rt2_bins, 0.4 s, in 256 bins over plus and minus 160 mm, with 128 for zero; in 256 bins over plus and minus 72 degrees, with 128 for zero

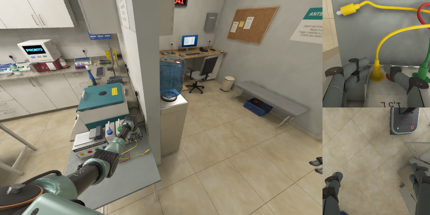R 396 -488 1301, 0 0 -100, 0 100 0, 126, tips 0 -75 146, 12 74 147, -12 74 147. L 577 356 880, 3 2 -100, -58 82 0, 27, tips 0 23 146, 12 -21 146, -12 -21 146. Base. Head 15 40. Camera 136 21 1655, 74 20 -64, 26 -97 0

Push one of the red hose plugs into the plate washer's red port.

0 128 128 128 128 128 128 0 128 128 128 128 128 128 128 128 128 104 137 149 128 128 139 199 128 128 128 128 128 128 128 128 128 128 128 128 128 128
